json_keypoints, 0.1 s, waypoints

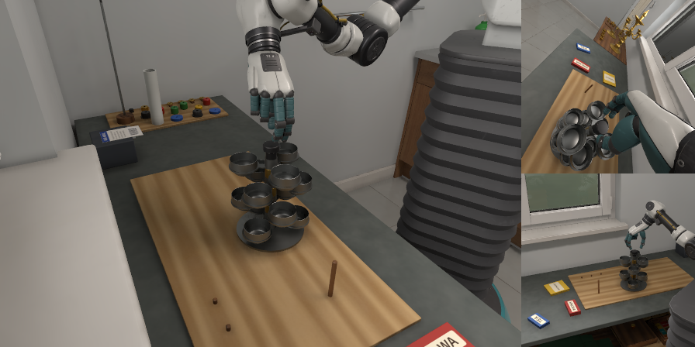R 595 -332 1032, 4 -3 -100, 68 73 0, 41, tips 15 19 125, 23 75 126, 7 75 126, -10 40 66, -21 39 60. Base. Camera 1136 -1 1320, -71 -48 -52, -56 83 0
{"arm": {"points": [591.1, -328.6, 1152.2, 574.8, -354.3, 1032.2, 616.1, -309.6, 1032.4], "thumb": [14.9, 18.9, 124.8], "index": [23.4, 74.7, 125.6], "middle": [6.8, 74.8, 125.6], "ring": [-9.9, 39.7, 65.7], "little": [-21.4, 39.1, 59.5]}, "base": [0.0, 0.0, 0.000]}

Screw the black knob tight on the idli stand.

{"arm": {"points": [548.6, -309.7, 1164.6, 545.4, -341.8, 1045.1, 588.0, -298.7, 1047.8], "thumb": [14.8, 18.4, 124.8], "index": [23.7, 74.9, 125.7], "middle": [6.9, 76.1, 125.7], "ring": [-9.9, 39.7, 65.8], "little": [-21.1, 39.3, 60.0]}, "base": [0.9, 0.0, 0.000]}
